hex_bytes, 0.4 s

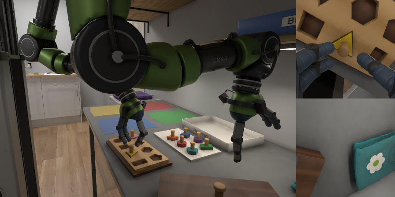R 287 200 456, 43 88 21, 79 -48 38, 126, tips 0 -75 146, 12 74 147, -12 74 147. L -54 273 599, 0 100 6, 81 4 -58, 29, tips 0 24 145, 12 -23 147, -12 -22 146. Base. Camera 1147, 0 20 98, 100 -1 0

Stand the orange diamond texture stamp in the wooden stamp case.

800800800800800800000800800800800800800800800800AA78767A67D87EFA98C45800800800800800800800800800800800800
